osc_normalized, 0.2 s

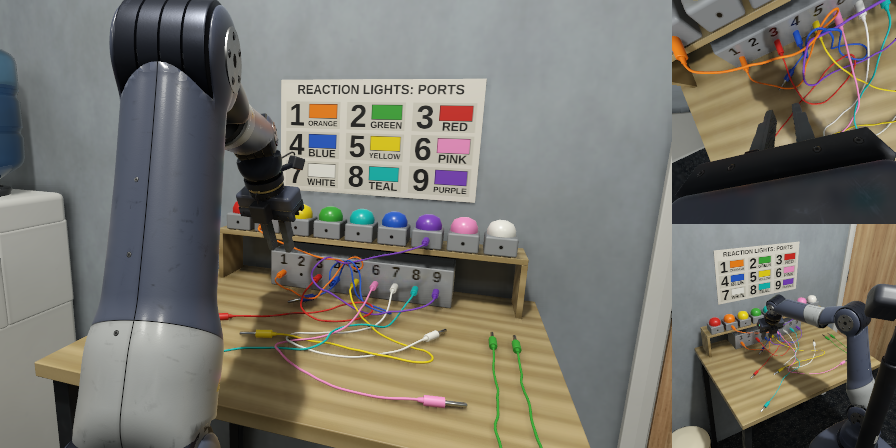R 593 117 965, 42 -4 -91, -10 -99 0, 26. Base. Camera -175 -219 1175, 94 28 -20, 29 -96 3

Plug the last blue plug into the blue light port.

[0.010, 0.015, -0.023, -0.010, -0.009, -0.057, 0.74, 0.000, 0.000, 0.000]
